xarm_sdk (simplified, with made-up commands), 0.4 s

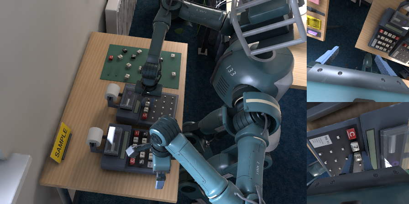R 400 -10 836, 0 0 -100, 100 -6 0, 25. L 328 401 1066, 0 0 -100, 15 -99 0, 110. Base. Camera 353 849 1963, 2 -61 -79, -99 -11 7
right.set_servo_cartesian([400.1, -9.8, 836.0, -179.8, -0.1, 86.3])
right.set_gripper_position(197)
left.set_servo_cartesian([327.8, 401.2, 1066.1, 179.8, 0.2, 8.6])
left.set_gripper_position(850)
base.move(0.0, 0.0, 0.0)

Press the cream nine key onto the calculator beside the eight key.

right.set_servo_cartesian([408.7, -27.6, 874.0, -180.1, 0.1, 90.6])
base.move(-0.1, -0.1, 0.0)
